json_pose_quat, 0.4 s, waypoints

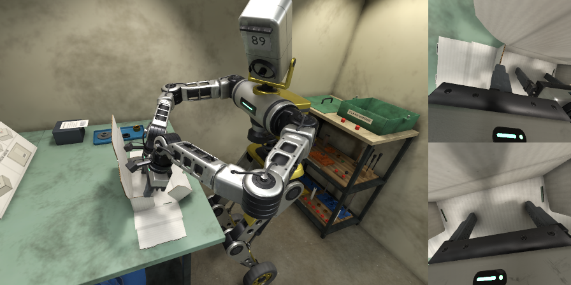R 506 -18 17, 27 0 -96, 0 -100 0, 107. L 511 116 77, 33 -14 -93, -1 -99 14, 0. Base. Camera 530 660 599, -35 -78 -52, -93 37 7
{"right": {"position": [0.506, -0.018, 0.017], "rotation": [0.001, 0.991, -0.002, 0.136], "gripper": 0.107}, "left": {"position": [0.511, 0.116, 0.077], "rotation": [0.072, 0.983, 0.009, 0.169], "gripper": 0.000}, "base": [0.000, 0.000, 0.000]}

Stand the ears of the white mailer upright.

{"right": {"position": [0.507, -0.019, 0.000], "rotation": [0.016, 0.991, 0.000, 0.132], "gripper": 0.108}, "left": {"position": [0.506, 0.117, 0.065], "rotation": [0.071, 0.984, 0.010, 0.165]}}
